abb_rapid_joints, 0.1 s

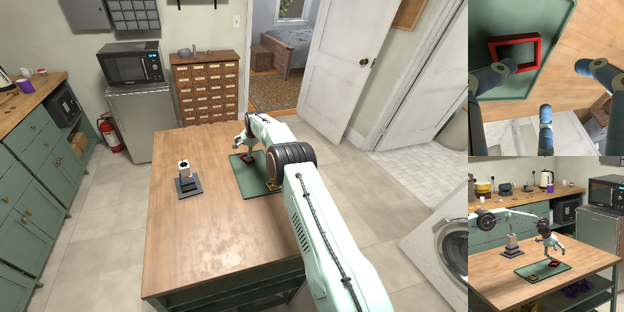R joints 6 69 36 1 44 -1, 808 -85 77, 45 -4 -89, 89 -9 45, 74, tips 0 -45 147, 39 23 146, -39 22 146. Torso joints 318. Base. Head -15 41. Camera 50 188 718, 73 -20 -66, -26 -97 0
MoveAbsJ [6.1,68.6,36.4,1.1,44.1,-0.6], vmax, fine, tool0;
g_MoveTo 73.8;
Set_thumb [0.0,-45.3,146.8];
Set_index [38.8,22.7,146.1];
Set_middle [-38.7,21.9,146.3];
Set_torso [317.7];
Set_base [0.0,0.0,0.0];
Set_head [-15.1,41.2];

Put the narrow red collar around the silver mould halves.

MoveAbsJ [6.3,69.8,35.8,0.7,42.2,-0.3], vmax, fine, tool0;
Set_thumb [0.0,-44.7,146.1];
Set_index [38.5,22.2,146.2];
Set_middle [-38.5,21.8,146.3];
Set_base [0.0,-0.1,0.0];
